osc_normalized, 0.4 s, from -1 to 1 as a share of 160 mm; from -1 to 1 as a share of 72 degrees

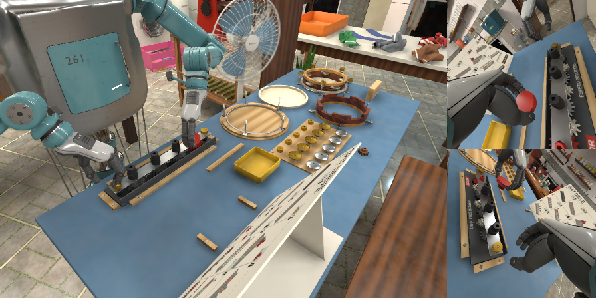R 361 -153 102, -1 -1 -100, 77 64 -1, 28, tips 15 25 124, 24 68 125, 6 68 125. L 397 105 104, 0 -1 -100, -62 79 -1, 45, tips 15 -17 124, 24 -77 125, 6 -77 125. Base. Camera 883 -347 560, -50 62 -60, 77 63 1

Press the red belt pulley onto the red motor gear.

[0.000, 0.000, 0.000, 0.000, 0.000, 0.000, 0.42, 0.000, 0.000, 0.000, 0.000, 0.000, 0.000, 0.000, 0.000, 0.000, -0.279, 0.324, -0.032, 0.001, -0.005, 0.045, 0.37, 0.000, 0.000, 0.000, 0.000, 0.000, 0.000, 0.000, 0.000, 0.000, 0.000, 0.000, 0.000]
